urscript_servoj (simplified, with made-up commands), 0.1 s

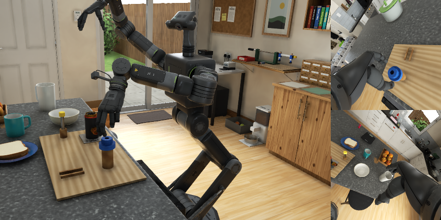R joints 133 33 -74 74 -92 108 -139, 465 -193 473, 0 0 -100, 100 0 0, 96, tips 15 -12 123, 21 106 124, 4 106 125, -13 107 122, -28 104 102. L joints 101 58 -87 89 58 -94 77, 549 428 164, 0 0 -100, -63 -78 0, 66, tips 15 -7 124, 23 -87 126, 6 -87 125, -10 -40 66, -21 -39 60. Torso joints 306. Base. Camera 776 1404 565, -40 -86 -31, -91 41 3
right: servoj([2.3152, 0.5735, -1.2967, 1.2901, -1.6026, 1.8838, -2.4211])
right: rq_move(0)
right: set_thumb([0.015, -0.012, 0.123])
right: set_index([0.021, 0.106, 0.124])
right: set_middle([0.004, 0.106, 0.125])
right: set_ring([-0.013, 0.107, 0.122])
right: set_little([-0.028, 0.104, 0.102])
left: servoj([1.7672, 1.0149, -1.5107, 1.5454, 1.0139, -1.6484, 1.3435])
left: rq_move(81)
left: set_thumb([0.015, -0.007, 0.124])
left: set_index([0.023, -0.087, 0.126])
left: set_middle([0.006, -0.087, 0.125])
left: set_ring([-0.010, -0.040, 0.066])
left: set_little([-0.021, -0.039, 0.060])
set_torso([0.306])
set_base([0.000, 0.000, 0.0000])

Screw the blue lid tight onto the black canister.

left: servoj([1.7763, 1.0183, -1.5470, 1.5516, 1.0184, -1.6260, 1.3599])
left: rq_move(80)
left: set_thumb([0.015, -0.006, 0.124])
left: set_index([0.023, -0.088, 0.125])
left: set_middle([0.006, -0.088, 0.125])
left: set_ring([-0.010, -0.041, 0.066])
left: set_little([-0.021, -0.039, 0.059])
set_base([0.000, 0.000, -0.0001])
